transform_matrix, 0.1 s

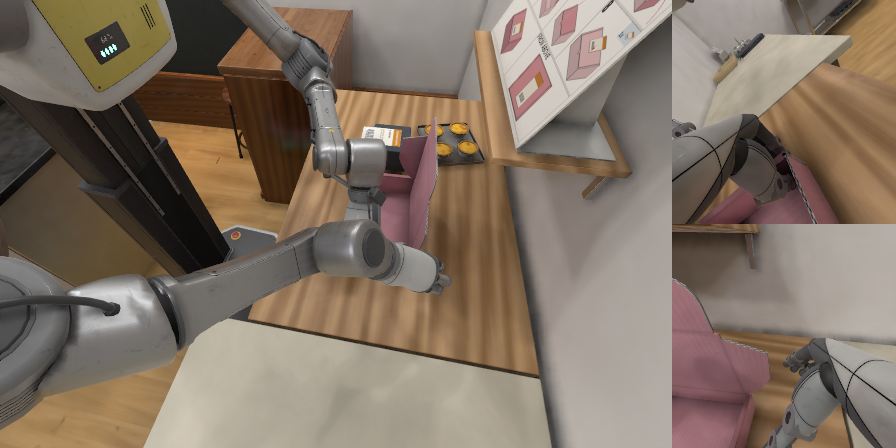R 687 -136 942, -9 51 -86, 98 -9 -15, 104, tips 9 -10 133, 25 113 135, 7 113 135, -12 113 131. L 568 -86 845, 7 8 -99, -7 99 8, 4, tips 16 -35 134, 25 -56 135, 7 -55 135, -11 -55 130. Base. Camera 643 -452 1478, -18 56 -81, 96 27 -3
right matrix: 0.154 0.984 -0.086 0.687 0.855 -0.089 0.511 -0.136 0.496 -0.153 -0.855 0.942; gripper: 0.104; thumb: 0.009 -0.010 0.133; index: 0.025 0.113 0.135; middle: 0.007 0.113 0.135; ring: -0.012 0.113 0.131
left matrix: -0.995 -0.072 0.065 0.568 -0.066 0.994 0.083 -0.086 -0.071 0.078 -0.994 0.845; gripper: 0.004; thumb: 0.016 -0.035 0.134; index: 0.025 -0.056 0.135; middle: 0.007 -0.055 0.135; ring: -0.011 -0.055 0.130
base: 0.000 0.000 0.000

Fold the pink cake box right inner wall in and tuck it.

right matrix: 0.154 0.984 -0.085 0.685 0.854 -0.090 0.512 -0.136 0.496 -0.152 -0.855 0.944; index: 0.025 0.112 0.134
left matrix: -0.995 -0.071 0.067 0.566 -0.065 0.994 0.085 -0.086 -0.073 0.080 -0.994 0.844; gripper: 0.000; thumb: 0.009 -0.055 0.126; index: 0.023 -0.048 0.132; middle: 0.006 -0.051 0.133; ring: -0.011 -0.054 0.130
base: 0.001 0.000 0.000
